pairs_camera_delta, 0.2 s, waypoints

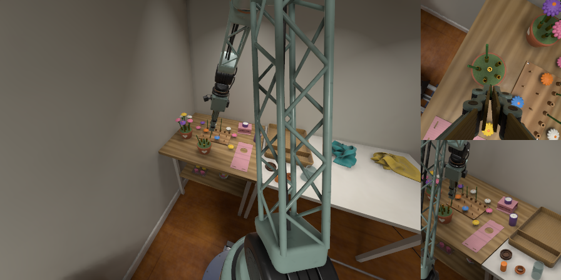R 12 -82 918, -17 70 69, 3 -70 72, 4. Base. Head -28 40. Camera 740, 0 -77 -64

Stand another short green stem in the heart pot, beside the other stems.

position x=-4 y=+17 z=-2 rotation rx=-1.1 ry=-0.7 rz=+0.3 grip=-4 | base forward=+0 left=+0 turn_left=+0.0
